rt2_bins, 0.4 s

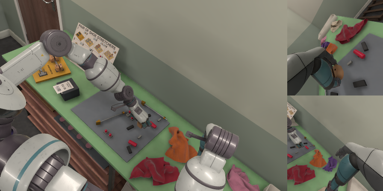R 465 -673 458, 0 0 -100, 100 0 0, 119, tips 21 -14 152, 30 130 154, 6 130 155. L 687 -314 96, 34 -6 -94, 21 98 1, 38, tips 22 -27 153, 33 -85 155, 9 -85 154. Base. Camera -151 -590 1303, 64 22 -74, 46 -88 13

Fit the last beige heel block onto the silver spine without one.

0 128 128 128 128 128 128 0 128 128 128 128 128 128 128 128 128 132 190 141 128 127 183 204 128 128 128 128 128 128 128 128 128 128 128 128
